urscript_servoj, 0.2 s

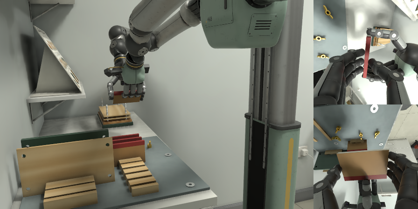R joints 42 55 -49 115 -68 5 -44, 451 -115 1059, 0 67 -74, -100 0 -1, 100, tips 0 -63 145, 23 55 147, 0 55 147, -23 55 147. L joints 91 34 -111 114 -26 2 -103, 452 -74 1082, 1 -71 -70, 1 -70 71, 8, tips 0 14 145, 23 -11 147, 0 -11 147, -23 -11 146. Torso joints 892. Base. Camera 640 908 1236, -28 -94 -21, -96 29 -3
servoj([0.7400, 0.9605, -0.8519, 2.0012, -1.1889, 0.0839, -0.7611]) # right
rq_move(53) # right
set_thumb([0.000, -0.063, 0.145]) # right
set_index([0.023, 0.055, 0.147]) # right
set_middle([0.000, 0.055, 0.147]) # right
set_ring([-0.023, 0.055, 0.147]) # right
servoj([1.5841, 0.5884, -1.9445, 1.9954, -0.4554, 0.0277, -1.7944]) # left
rq_move(239) # left
set_thumb([0.000, 0.014, 0.145]) # left
set_index([0.023, -0.011, 0.147]) # left
set_middle([0.000, -0.011, 0.147]) # left
set_ring([-0.023, -0.011, 0.146]) # left
set_torso([0.892])
set_base([0.000, 0.000, 0.0000])

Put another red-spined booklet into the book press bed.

servoj([0.7399, 0.9609, -0.8520, 2.0020, -1.1894, 0.0840, -0.7599]) # right
rq_move(83) # right
set_thumb([0.000, -0.052, 0.146]) # right
set_index([0.023, 0.049, 0.147]) # right
set_middle([0.000, 0.048, 0.147]) # right
set_ring([-0.023, 0.048, 0.148]) # right
servoj([1.6401, 0.6382, -1.9398, 2.0291, -0.5139, 0.0658, -1.7736]) # left
rq_move(221) # left
set_thumb([0.000, 0.019, 0.144]) # left
set_index([0.023, -0.017, 0.147]) # left
set_middle([0.000, -0.016, 0.147]) # left
set_ring([-0.023, -0.016, 0.147]) # left
set_base([0.000, 0.000, 0.0001])
